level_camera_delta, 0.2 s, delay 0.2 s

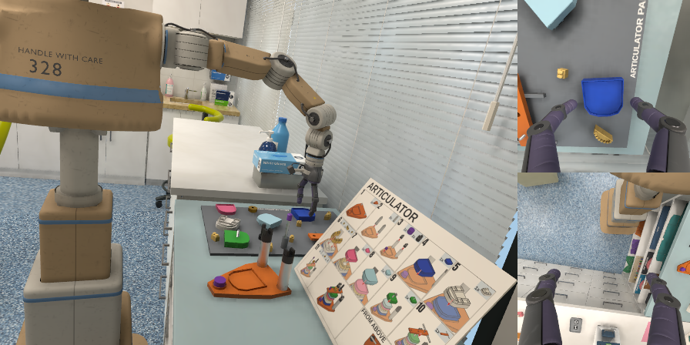R -553 85 677, 0 100 0, 94 0 33, 126, tips 0 -74 146, 0 74 147. L 229 459 1156, 0 100 0, -29 0 96, 81, tips 0 49 146, 0 -49 147. Base. Camera 509, 5 30 95, 99 -15 0

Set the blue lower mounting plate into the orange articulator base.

R500500500500500500500 L500520499500500500499t500500501i500500500 B500500500
